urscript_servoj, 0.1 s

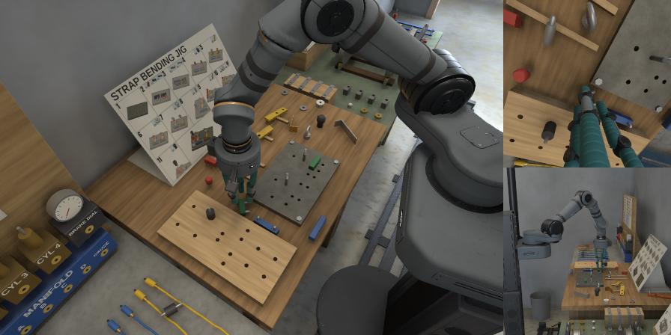R joints 47 -74 48 101 -9 36 51, 508 62 48, -1 0 -100, -55 -84 0, 30. Torso joints 862. Base. Camera 298 487 741, 25 -58 -77, -93 -37 -2
servoj([0.8224, -1.2992, 0.8357, 1.7691, -0.1582, 0.6281, 0.8909])
rq_move(195)
set_torso([0.862])
set_base([0.000, 0.000, 0.0000])

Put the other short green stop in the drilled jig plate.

servoj([0.8224, -1.2978, 0.8457, 1.7658, -0.1554, 0.6199, 0.8909])
set_base([0.000, 0.000, -0.0002])
